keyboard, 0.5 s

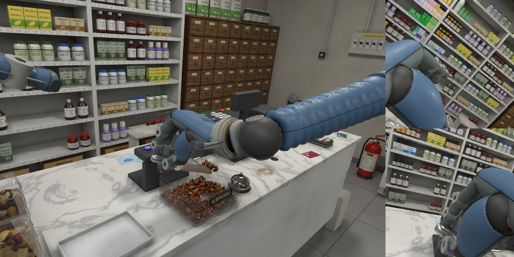R -60 324 643, -48 82 31, -31 -49 81, 14, tips 27 54 198, 41 95 200, 11 93 199, -19 69 90. L -261 43 346, 35 25 90, 89 20 -40, 154, tips 26 17 196, 37 -167 198, 7 -168 200, -22 -169 194. Camera 523, 2 34 94, 100 -7 0

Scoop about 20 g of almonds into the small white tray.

R> x14
